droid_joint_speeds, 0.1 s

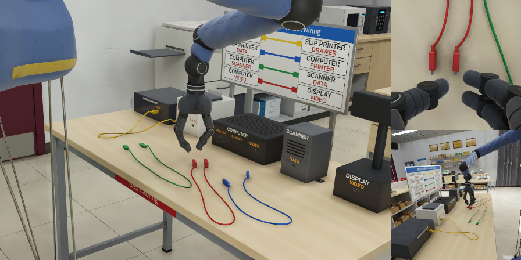R joints 74 40 -103 112 -72 -20 19, 609 -171 871, 0 1 -100, -78 63 0, 17, tips 0 -20 177, 15 19 178, -15 19 178. Torso joints 891. Base. Camera -562 -1204 1426, 72 63 -31, 67 -74 4

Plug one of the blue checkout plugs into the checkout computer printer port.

[-0.12, 0.09, -0.02, -0.10, 0.13, 0.08, -0.25, 0.89, 0.000, 0.000, 0.000, 0.000, 0.000, 0.000, 0.000, 0.000, 0.000, 0.000, 0.000, 0.000, 0.00]
